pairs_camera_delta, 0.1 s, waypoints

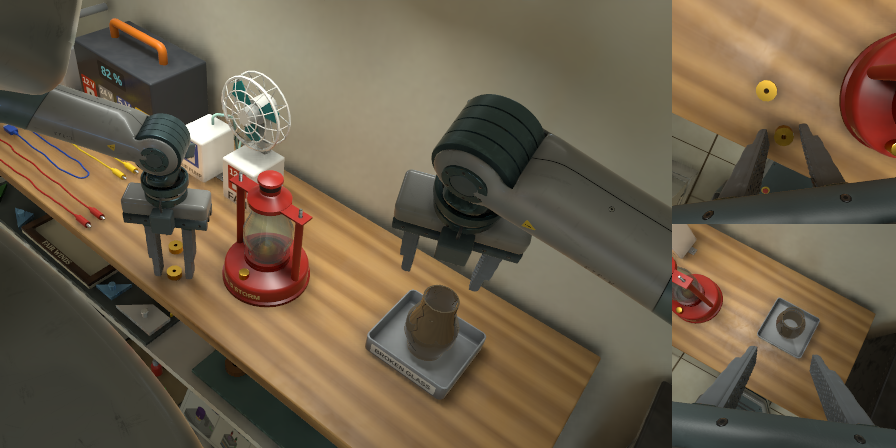R 127 53 711, 2 43 90, 95 28 -16, 72. L -279 76 1026, -11 73 67, 99 10 5, 42. Camera 793, 11 -74 -67

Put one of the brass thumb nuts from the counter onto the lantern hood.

R: position x=+0 y=+0 z=+0 rotation rx=+0.1 ry=-0.4 rz=-0.4 | L: position x=+0 y=+2 z=+2 rotation rx=+0.2 ry=+0.5 rz=+0.4
